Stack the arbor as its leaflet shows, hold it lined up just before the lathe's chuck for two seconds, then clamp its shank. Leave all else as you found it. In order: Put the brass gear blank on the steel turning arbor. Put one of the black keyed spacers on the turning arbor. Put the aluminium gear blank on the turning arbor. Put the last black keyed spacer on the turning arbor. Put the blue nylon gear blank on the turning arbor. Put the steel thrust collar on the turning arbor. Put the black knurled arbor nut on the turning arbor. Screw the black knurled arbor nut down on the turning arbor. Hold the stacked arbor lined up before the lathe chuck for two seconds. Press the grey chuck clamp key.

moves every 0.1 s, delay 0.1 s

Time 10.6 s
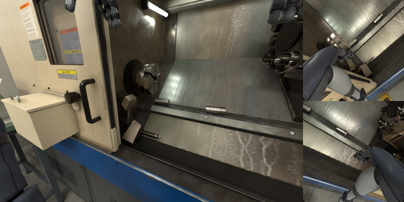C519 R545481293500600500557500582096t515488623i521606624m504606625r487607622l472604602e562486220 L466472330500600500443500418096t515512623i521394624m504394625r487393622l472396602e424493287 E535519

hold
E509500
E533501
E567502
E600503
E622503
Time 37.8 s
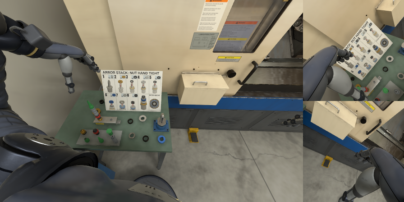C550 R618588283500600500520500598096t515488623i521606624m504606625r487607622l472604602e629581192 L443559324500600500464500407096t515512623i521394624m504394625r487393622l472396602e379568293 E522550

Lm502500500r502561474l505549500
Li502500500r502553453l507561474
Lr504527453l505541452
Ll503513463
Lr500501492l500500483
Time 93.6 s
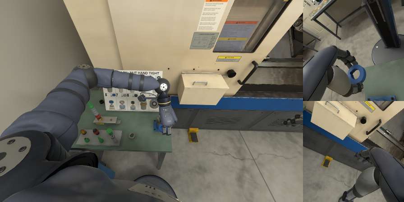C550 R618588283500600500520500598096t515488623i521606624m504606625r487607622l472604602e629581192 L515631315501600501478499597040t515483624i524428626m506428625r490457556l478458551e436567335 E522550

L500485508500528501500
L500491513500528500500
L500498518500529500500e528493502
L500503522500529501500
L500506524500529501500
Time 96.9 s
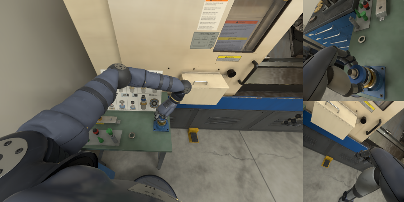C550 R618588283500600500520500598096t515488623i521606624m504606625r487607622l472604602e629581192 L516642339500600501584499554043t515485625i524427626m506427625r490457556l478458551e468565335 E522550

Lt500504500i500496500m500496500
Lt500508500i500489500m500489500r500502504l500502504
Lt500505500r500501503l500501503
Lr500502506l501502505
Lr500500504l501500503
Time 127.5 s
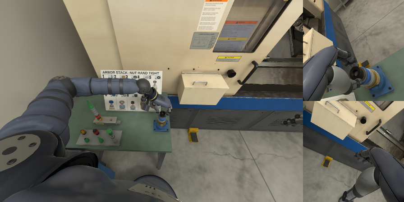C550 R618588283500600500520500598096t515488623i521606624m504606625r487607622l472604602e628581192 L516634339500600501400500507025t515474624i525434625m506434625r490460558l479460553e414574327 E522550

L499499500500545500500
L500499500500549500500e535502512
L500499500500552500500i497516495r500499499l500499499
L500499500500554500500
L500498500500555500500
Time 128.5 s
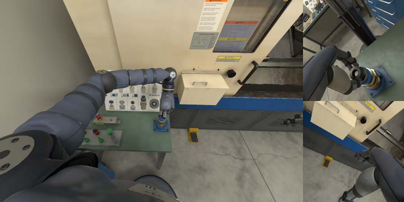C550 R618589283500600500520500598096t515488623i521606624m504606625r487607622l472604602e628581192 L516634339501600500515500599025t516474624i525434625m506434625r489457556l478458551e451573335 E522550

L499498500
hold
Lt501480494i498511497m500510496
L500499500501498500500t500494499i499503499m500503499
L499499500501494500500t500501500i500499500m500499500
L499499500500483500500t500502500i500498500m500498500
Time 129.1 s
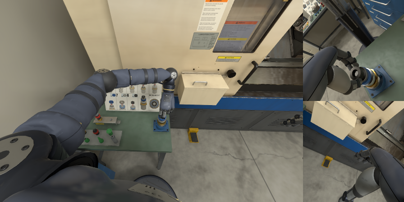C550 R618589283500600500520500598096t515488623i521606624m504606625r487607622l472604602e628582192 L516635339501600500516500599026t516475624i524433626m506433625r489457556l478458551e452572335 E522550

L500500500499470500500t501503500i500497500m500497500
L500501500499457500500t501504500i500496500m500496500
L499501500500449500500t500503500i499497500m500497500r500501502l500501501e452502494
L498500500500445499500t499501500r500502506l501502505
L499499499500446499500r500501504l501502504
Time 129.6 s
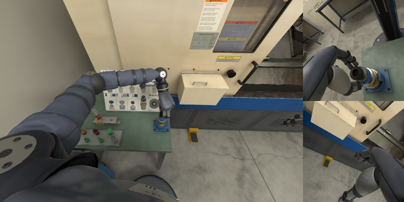C550 R618589283500600500520500598096t515488623i521606624m504606625r487607622l472604602e628582192 L516635339500600501456499590036t516479624i524428626m506428626r490457556l478458551e437574334 E522550

R500500499 L500499499499450499500t499499500r500501506l501501506e458495489
L500500499499453499500r500501505
L500501500500457499500r500501504l500500504
L500501499500461499500
L500500498500463499500r500500501
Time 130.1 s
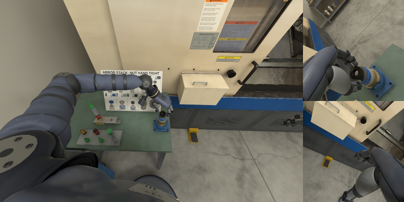C550 R618589283500600500520500598096t515488623i521606624m504606625r487607622l472604602e629582192 L516634339500600500402500520036t515479624i524428626m506428626r490460565l478461559e417571329 E522550

L500500499500463500500e492508494
L500500499499462500500
L500500500499461500500
L501500501500456500500
L501500501500450500500
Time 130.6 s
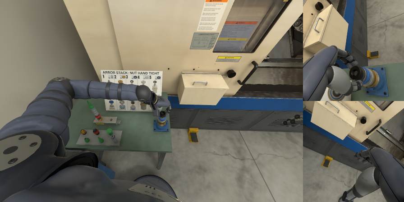C550 R618589283500600500520500598096t515488623i521606624m504606625r487607622l472604602e629582192 L516635339500600499412500453036t515479624i524428626m506428626r490460566l478460560e414576326 E522550

L501500500500445500500
L500500500500444500500e545527504
L500500500500452501500
L500500500500463501500
L500500500500478502500
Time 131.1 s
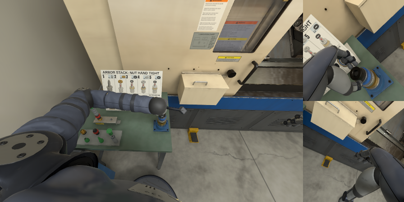C550 R618588283500600500520500598096t515488623i521606624m504606625r487607622l472604602e629581192 L516634339502600500486500401036t515479624i524428626m506428626r490460566l478460560e431589326 E522550

L499501499500491502500
hold
hold
L500500500500503500500t500498500i500503500m500502500
L501500500500506500500t500495500i500506500m500506500
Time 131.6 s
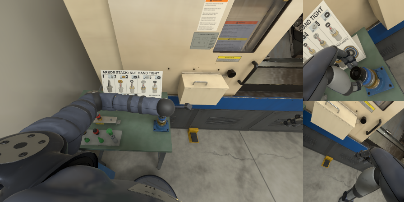C550 R618588283500600500520500598096t515488623i521606624m504606625r487607622l472604602e629581192 L516634339501600500506500400036t515479624i524428626m506428626r490460566l478460560e437592326 E522550

L500500500500516500500t500495500i500506500
L499500500500528500500t500499500i500506500m500506500e473484502
L499500500500541500500t500494499i500504499m500503499
L499500500500551500500t501483496i499508498m500507497r500500498l501500498
L499500499500554500500t502472491i498512496m499511495r500500497e460472497
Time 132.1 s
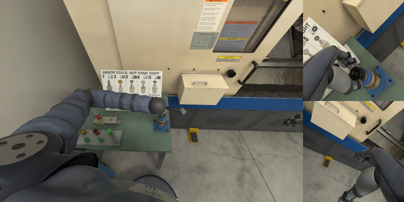C550 R618589283500600500520500598096t515488623i521606624m504606625r487607622l472604602e628582192 L516634339500600500466500406028t516476625i524433626m506433626r490460566l478460560e427587326 E522550

L500500499500553500500t502471490i498514495m499512494l501500497
L500499500500548499500t501471490i498516495m500514494r500500497e482468503
L500499500500541499500t501472490r500500497l501500498
R500500500 L499499500500537499500m500514495l500500498
L499499500500536499500r500500497l500500498
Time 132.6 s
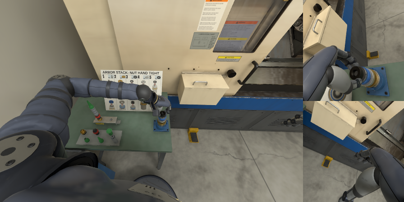C550 R618588283500600500520500598096t515488623i521606624m504606625r487607622l472604602e629581192 L516634339500600501405500468025t515474624i525434625m507434625r490460561l479460556e414572327 E522550

L499499500500536499500
L499499500500536500500r500499497l500499498
L500499501500540500500e520501508
L500499500500544500500r500499498l500499498
L500499500500548500500
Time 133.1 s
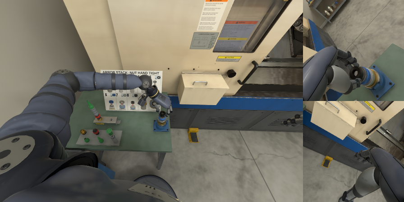C550 R618588283500600500520500598096t515488623i521606624m504606625r487607622l472604602e629581192 L516635339500600501406500535025t515473624i525434626m506433625r490459558l478459553e420569330 E522550

L500499500500552500500e543503511
L500499500501555500500t503473490r500499499l500499499
R500500499 L500498500501556501500
L500498499501550501500e547496505
L500498499501540501500
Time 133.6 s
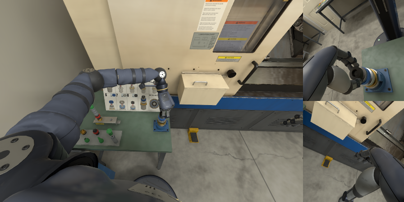C550 R618589283500600500520500598096t515488623i521606624m504606625r487607622l472604602e628582192 L516635339501600500475500597025t515473624i525434626m506433626r490458556l478458551e442571335 E522550

L500498500501526500500
L499498500500512500500
Lt501479493i497513496m500511495r500499499
Lt501480494i497512496m500510496
hold
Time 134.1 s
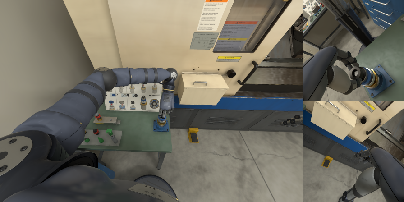C550 R618589283500600500520500598096t515488623i521606624m504606625r487607622l472604602e628582192 L516635339501600500517500599026t515474624i524434626m506433625r490457555l478458551e453570336 E522550

Lt501489497i499507498m500506498
L500499500501498500500t500499500i500501500m500501500
L500499500500490500500t500501500i500499500m500499500
L499499500500479500500t500502500i500498500m500498500
L499500500500466500500t500503500i500497500m500497500e472501500
L500501500500455500500t500504500i500496500m500496500r500501502l500501501
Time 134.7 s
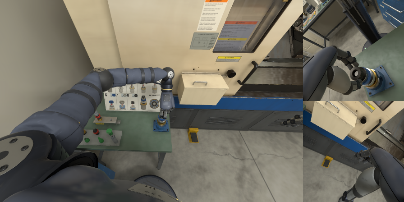C550 R618589283500600500520500598096t515488623i521606624m504606625r487607622l472604602e628582192 L516634339501600501495499600031t515477624i525431626m507431626r490457555l478458551e449571336 E522550

L499501500499447499500t500502500m500497500r500502506l501502504
L499500499499445499500i499499500r500501504l501503504e449499491
L499499499499447499500t500499500r500503504l501501505
L500499500500451499500r500501505e462488491
L500501499500455499500l500500503
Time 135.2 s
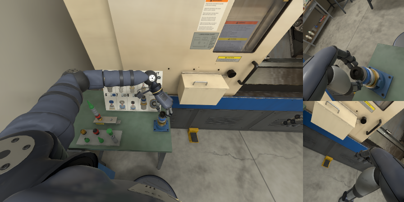C550 R618588283500600500520500598096t515488623i521606624m504606625r487607622l472604602e629582192 L516634339500600500416500554036t515479624i524428626m507427626r490460561l479461556e427570332 E522550

L500500499500461499500r500499503e480485495
L500500499500466499500l500500502
L500500499499468499500r500500501e494488499
L500501499499468500500
L500500499500467500500
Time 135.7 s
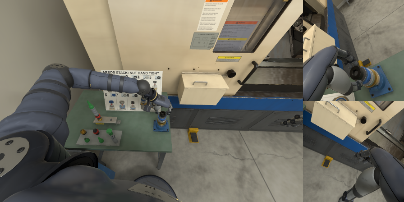C550 R618589283500600500520500598096t515488623i521606624m504606625r487607622l472604602e629582192 L516635339500600500401500489036t515478624i524428626m507427626r490460566l478461559e416563330 E522550

L500500500500466500500
L500500500500463500500
L501500500500455500500
L501500501500448500500
L501500501500445500500e538526506
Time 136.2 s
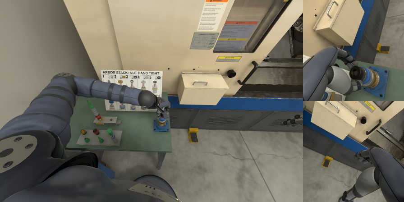C550 R618589283500600500520500598096t515488623i521606624m504606625r487607622l472604602e629582192 L516635339500600500433500426036t515478624i524428626m507427626r490460566l478461560e418572329 E522550

L501500500500447500500
L500500499500456500500
L499500499500468501500e531513501
L499500500500483502500
hold
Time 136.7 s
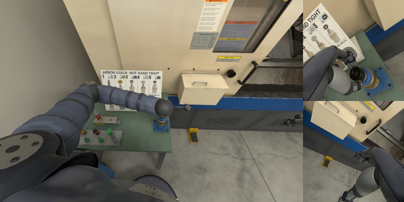C550 R618589283500600500520500598096t515488623i521606624m504606625r487607622l472604602e628582192 L516634339502600501504501400036t515478624i524428626m507427626r490460566l478461560e436583330 E522550

hold
hold
L500500500500502500500t500495500i500507500m500506500
L500500500500506500500
L500500500500516500500t500498500i500507499m500507499
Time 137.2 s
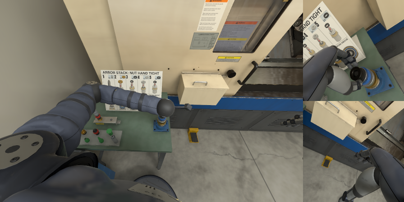C550 R618589283500600500520500598096t515488623i521606624m504606625r487607622l472604602e628582192 L516635339501600500504500400031t515477625i524432626m507431626r490460566l478461560e438583330 E522550

L500500500500528500500t500500499i500502499m500507499
L499501500500541500500t500492498i499505498m500504498e463481498
L499500499500551500500t501480495i499509498m500507497r500499498l501500498
L499500498500554500500t502471491i498514496m499511495r500500497e461473495
L499500498500553499500t502470490i498516495m499513495l501500497e472468497
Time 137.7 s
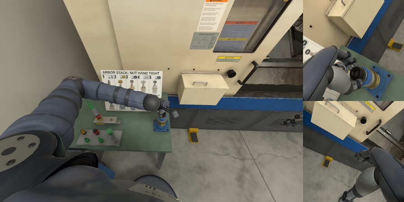C550 R618589283500600500520500598096t515488623i521606624m504606625r487607622l472604602e629582192 L516635339499600500440500420026t516475624i524434626m506434625r490459564l479461559e424576330 E522550

L500499499500546499500t501472491r500500497
L500499500500538499500l500500498
L499499500500533500500r500500497l500500498
R499499500 L499499500500531500500r499500497l500500498
L499499500500531500500
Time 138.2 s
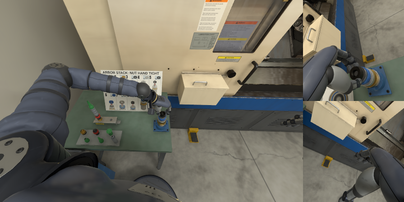C550 R618589283500600500520500598096t515488623i521606624m504606625r487607622l472604602e628582192 L516635339500600501401500483025t515474624i525434626m506434625r491460560l479460555e416562330 E522550

L499499501500530500500m500514494r500499497l500499498
L499499501500530500500e509513502
L500499500500537500500e514529501
L500499500499546500500r499499499l500499498
L499499500499551500500
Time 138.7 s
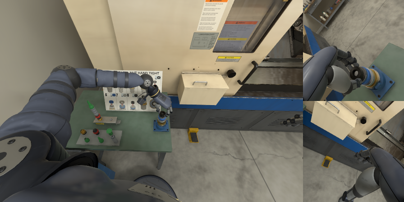C550 R618588283500600500520500598096t515488623i521606624m504606625r487607622l472604602e629581193 L516635339501600501410500544025t515474624i525434626m506434625r490459557l479459552e421565331 E522550

L500499500500554500500
L500499499501556501500r500498499
R500500499 L500499499501556501500
R500500499 L500499500500549501500e548494505
L500498500500538501500
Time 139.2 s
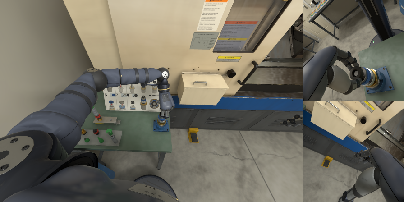C550 R618589283500600500520500598096t515488623i521606624m504606625r487607622l472604602e628581192 L516635339502600500488500599025t515474624i525434625m506434625r490457556l478459551e443571335 E522550

L500498500501524501500e524492502
hold
L499498500500503501500
hold
Lt502474491m500513495
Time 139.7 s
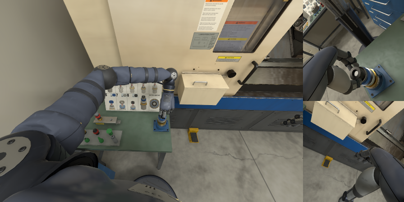C550 R618589283500600500520500598096t515488623i521606624m504606625r487607622l472604602e629582192 L516635339501600500517500599025t515474624i525434625m506434625r490457556l478459551e453568336 E522550

L500499500501498500500t501487497i498507498m500506498
L500499500501496500500t500501500i500499500m499500500
L499499500500488500500t500502500i500499500m500499500
L500500500499477500500t500502500i500498500m500498500
L500501500499464500500t501503500i500497500m500497500e469502499
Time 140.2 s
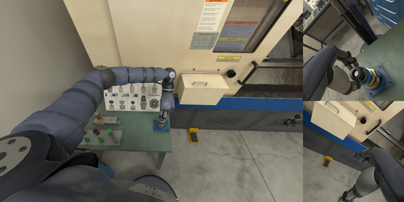C550 R618589283500600500520500598096t515488623i521606624m504606625r487607622l472604602e628582192 L516635339501600501504499600030t515476624i525432626m506432626r490457556l478459551e451569336 E522550

L499501500500453500500t501503500i500496500m500496500r500502502l500501501
L498499500500447499500i499497500r500501504l500501503
L498499500500445499500t500501500r500503504l500500505e449496491
L499500499499447499500t500499500r500501506l500500504
L500500499499452499500r500500504e466487492
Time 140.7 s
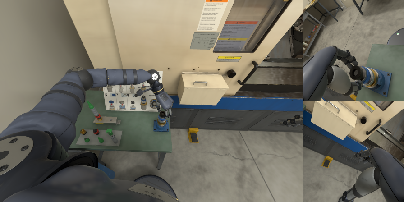C550 R618588283500600500520500598096t515488623i521606624m504606625r487607622l472604602e629582192 L516635339500600501424499565037t515479624i524428626m506428626r490460560l478459555e430569333 E522550

L500501499500457500500r500500504l500500502
L501500500500463499500
L500500499500467499500r500500502e490485498
L499500499500470500500l501502502
L500499499499470499500r500500501l501502502
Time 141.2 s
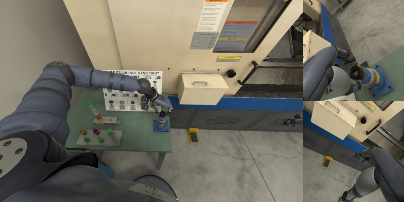C550 R618588283500600500520500598096t515488623i521606624m504606625r487607622l472604602e629582192 L516635339500600501400500499036t515478624i524428626m506428626r490460565l478459557e418561331 E522550

L500500499499467499500l501500501
L500500500500466500500l501500501
L500500500500463500500e506518499
L501500500500455500500
L501500501500448500500
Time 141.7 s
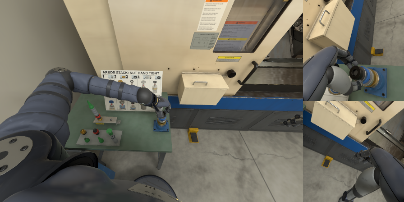C550 R618588283500600500520500598096t515488623i521606624m504606625r487607622l472604602e629582192 L516635339501600500420500440036t515478624i524428626m506428626r490460566l479461560e417567329 E522550

L501500501500445500500e538527506
L501500500500447500500
L500500500500456501500
L500501499500468501500e531513502
L499500499500483501500
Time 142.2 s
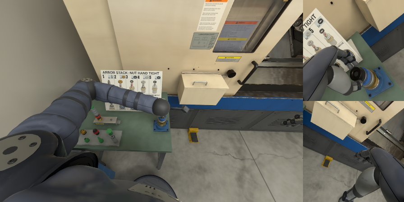C550 R618589283500600500520500598096t515488623i521606624m504606625r487607622l472604602e628582192 L516635339502600500497500400036t515478624i524428626m506428626r490460566l479461560e433580331 E522550

L499500500
hold
hold
L500500500500502501500t500495500i500506500m500506500
L500500500500506501500
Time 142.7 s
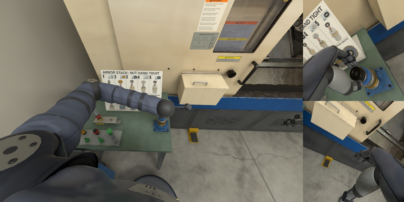C550 R618589283500600500520500598096t515488623i521606624m504606625r487607622l472604602e629582192 L516635339501600501506501400035t515478624i524428626m506428626r490460566l479461560e438581331 E522550

L500500500500517500500t499500500i500507500m500506500
L499500500500528500500t500499499i500502499m500502499
L499500500500541500500t500488497i499506498m500506497r500500499l500500499e464480498
L499500499500551500500t502476494i498510497m500510496r500500497l500500497
L500499499500554500500t502470490i498514496m500513495
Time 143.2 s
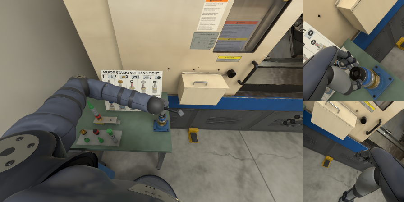C550 R618589283500600500520500598096t515488623i521606624m504606625r487607622l472604602e629582192 L516635339500600500457500410027t516475624i524433625m506434625r490460566l479461559e428576331 E522550

L500499499500553500500i498515496r500500497l501500497e473468497
L500499500500545499500i498515495r500500497
L500499500500537499500t502474491m499514494r500500497l501499498
L500499499499533499500r500500497l500500498e502475504
L500499500499531499500
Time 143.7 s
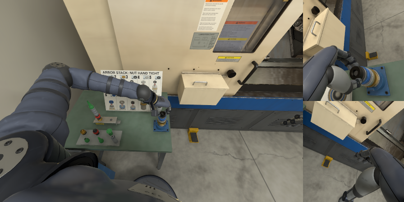C550 R618589283500600500520500598096t515488623i521606624m504606625r487607622l472604602e628582192 L516635339500600501404500472025t516473624i525433625m506434625r490460561l479460555e416562330 E522550

L499499501500529500500r500499497l500500498
L500499500501528500500t502480494i498511497m501510496l500499498
L500499500501528500500t501479493i498513496m501511496e504519500
L500498500500534500500t501476492i497514496m500512495r499499498l500499499e505535498
L499498500500543500500t500481494i498511497m500509496l500499499e517534501
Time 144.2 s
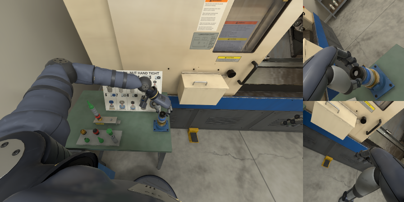C550 R618589283500600500520500598096t515488623i521606624m504606625r487607622l472604602e628582192 L516635339500600501403500525025t516474624i525433625m506434625r490459557l479460552e420559332 E522550

L500499500500550500500t501480494i498512497m500510496r500499499
L500499499500553500500t501477493i498514496m500512496r500498499l500499499
L500499499501555500500t501476492m500513495
L499499499501556500500e551499508
L499498500501552500500t502474491i497514495
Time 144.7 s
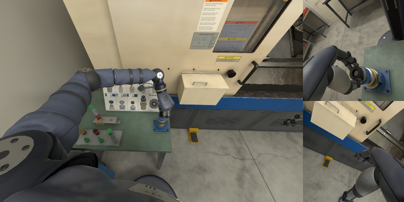C550 R618589283500600500520500598096t515488623i521606624m504606625r487607622l472604602e628582192 L516635339501600500463500593025t516474624i524433625m506434625r490457556l478458551e436570334 E522550

L499498500501541501500t502473490i497515495m499514494
L500498500501528501500
L500498500500514501500
L499498500500504500500
Lt501475492i498514496m500513495
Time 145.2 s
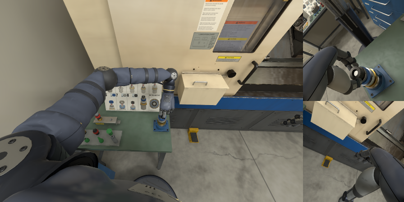C550 R618589283500600500520500598096t515488623i521606624m504606625r487607622l472604602e628582192 L516635339501600500517500599025t516473624i524433625m506434625r490457556l478458551e453569336 E522550

Lt501482495i499511497m500509497
L500498500500499500500t500489497i499507498m500506498
L500499500500497500500t500498500i500501500m500501500
L499499500500491500500t500501500i499499500m500499500e493497501
L499499500500480500500t500502500i499498500m500498500
L500500500500468500500t501503499i500497499m500497499
